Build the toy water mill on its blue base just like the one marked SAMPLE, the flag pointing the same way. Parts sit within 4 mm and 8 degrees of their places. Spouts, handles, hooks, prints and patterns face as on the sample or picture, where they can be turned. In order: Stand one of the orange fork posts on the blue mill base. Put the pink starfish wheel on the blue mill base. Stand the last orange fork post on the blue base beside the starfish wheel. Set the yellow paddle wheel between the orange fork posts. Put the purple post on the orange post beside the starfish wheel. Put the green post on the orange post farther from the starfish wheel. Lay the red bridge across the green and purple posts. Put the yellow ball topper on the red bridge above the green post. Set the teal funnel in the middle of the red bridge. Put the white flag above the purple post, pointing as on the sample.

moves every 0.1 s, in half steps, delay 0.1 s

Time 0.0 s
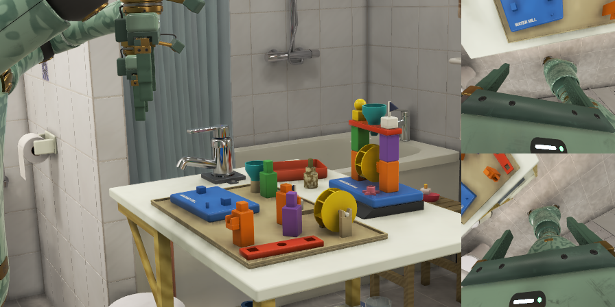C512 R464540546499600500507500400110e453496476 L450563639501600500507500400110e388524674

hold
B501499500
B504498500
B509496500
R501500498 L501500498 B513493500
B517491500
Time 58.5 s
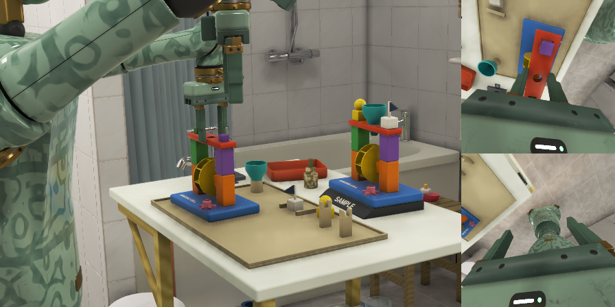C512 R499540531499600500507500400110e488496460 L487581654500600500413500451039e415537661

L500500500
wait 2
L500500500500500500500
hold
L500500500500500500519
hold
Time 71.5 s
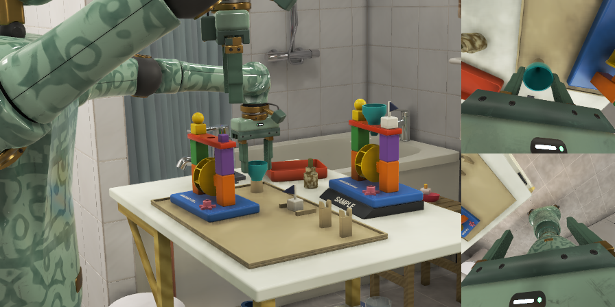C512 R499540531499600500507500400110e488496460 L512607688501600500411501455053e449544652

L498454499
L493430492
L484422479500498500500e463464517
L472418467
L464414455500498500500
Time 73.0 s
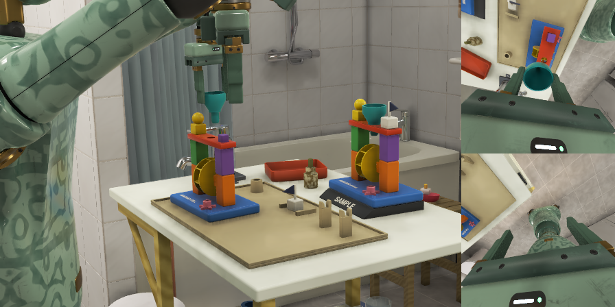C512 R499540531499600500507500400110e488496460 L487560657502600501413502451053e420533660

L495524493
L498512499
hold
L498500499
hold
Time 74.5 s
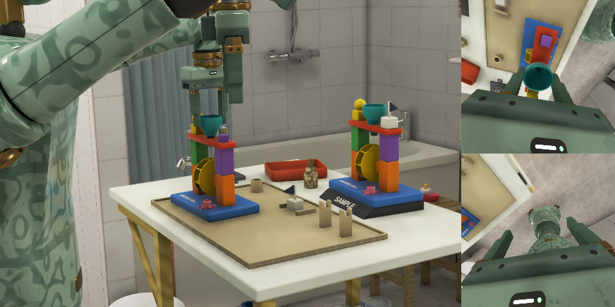C512 R499540531499600500507500400110e488496460 L486573656500600500413500450053e416536661

L501508498
hold
hold
hold
L498502499498500499519
hold
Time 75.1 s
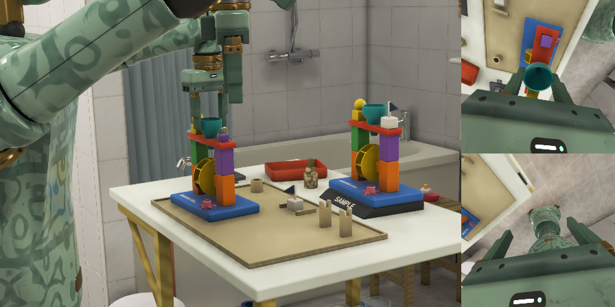C512 R499540531499600500507500400110e488496460 L486574655500600500413500450053e416536661

hold
hold
hold
hold
L500478500
L506456499500504500500
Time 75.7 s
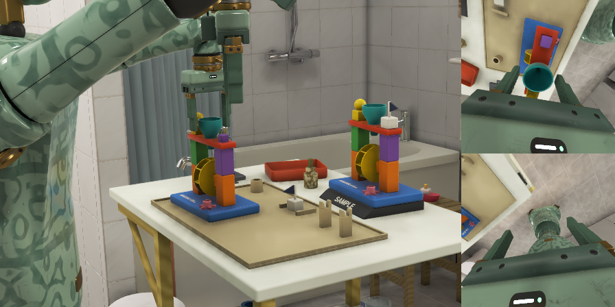C512 R499540531499600500507500400110e488496460 L486574655501600499413500450072e415537661

L517436495500516500500
L531430494500530500500
L550452489500542500500
L568484486500550500480e568474486
L581520483500556500500e569484484
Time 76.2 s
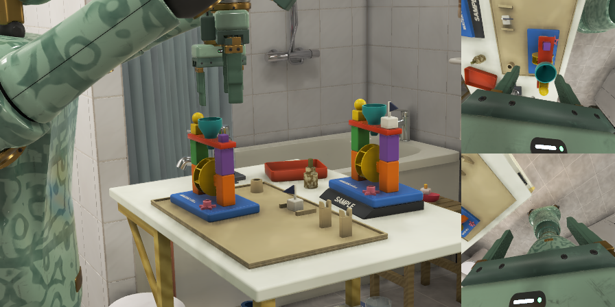C512 R499540531499600500507500400110e488496460 L494560654501600499404500473072e425532660

L583544483501562498500
L581560483501566498500
L578566483501566498500
L575572484501566498500
L572574484500566497500
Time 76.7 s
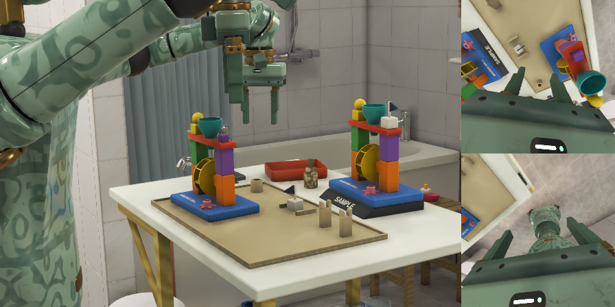C512 R499540531499600500507500400110e488496460 L515573649499600499404500530052e443532655

L565580486500566497500
L557586490500566497500
L542588493500564497500
L529584495500556497500
L515564497501536498500
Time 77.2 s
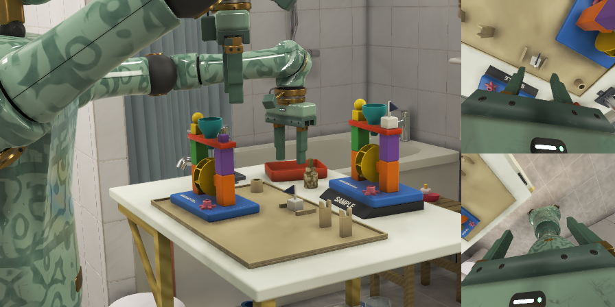C512 R499540531499600500507500400110e488496460 L530594646499600498437501578052e458543647

L503542500503518497500e501514498
L499520502
hold
hold
hold
L497518500500498500500
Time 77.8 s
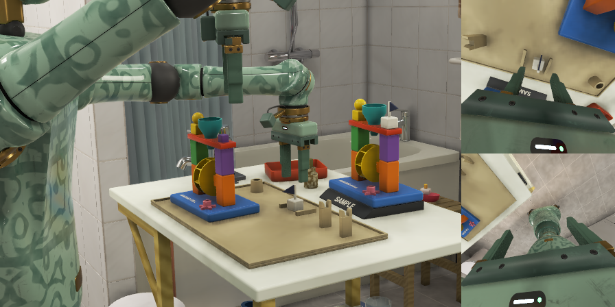C512 R499540531499600500507500400110e488496460 L532602646501600499447501585052e459547646

L497536500500496500500
L498548499
L498548499
L498536499
L500518500
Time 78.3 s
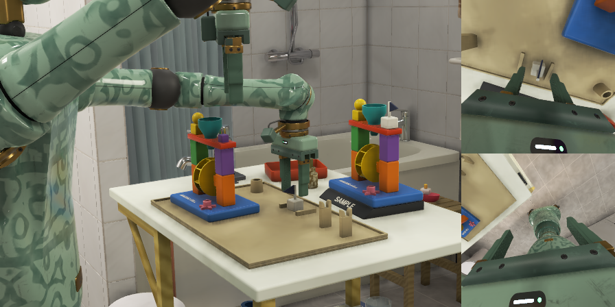C512 R499540531499600500507500400110e488496460 L532612646500600499446501584052e459551645

hold
hold
hold
L497510497501500498500
L497520497501502498460
L498516499501502498460
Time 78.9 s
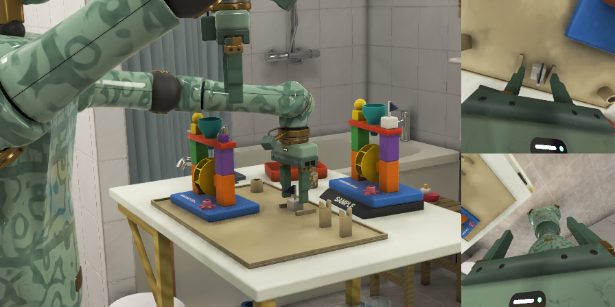C512 R499540531499600500507500400110e488496460 L532615646501600500446501584052e459552644

L498506499500500500463
hold
L498500499500498500500
L496480499500492500500
L490452497500480500500
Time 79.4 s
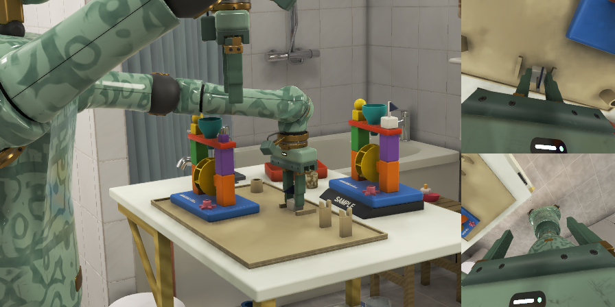C512 R499541531499600500507500400110e488496460 L531616646501600500445501584027e458552645

L474422497500458500500
L460404496500440500500
L447398496500432500500
L440400495499428502500
L435404494499428502500
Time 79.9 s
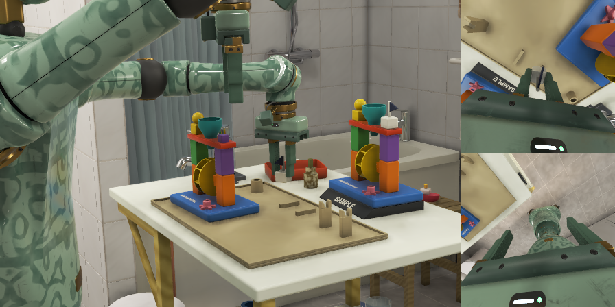C512 R499540531499600500507500400110e488496460 L524597645502600501417501556027e450544651

L434406493499428502500
L433406494499430502500
L430408495499430502500
L428414493499432502500
L431428493499436502500
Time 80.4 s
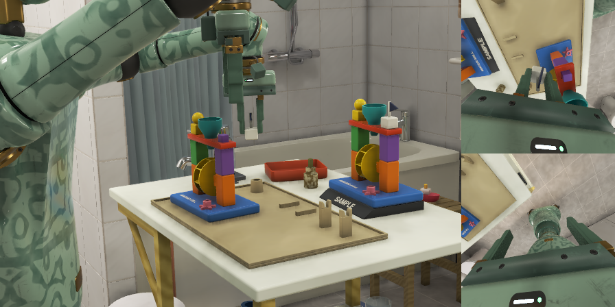C512 R499540531499600500507500400110e488496460 L506573643502600501400502495027e436534657

L443462495499448502500
L457498496499460502500
L476522498499474502500
L490530500499486502500
L497522500499494502500
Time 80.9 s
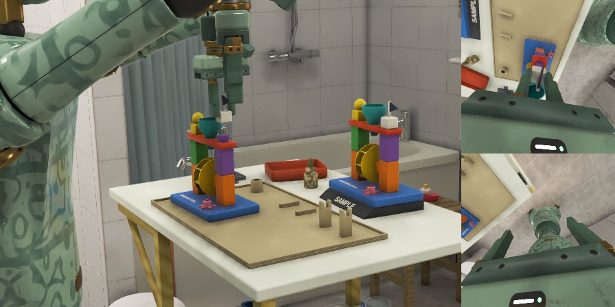C512 R499540531499600500507500400110e488496460 L493566642501600501411502454027e426533660

L498508499
hold
hold
L500508500
L500516497498498499500
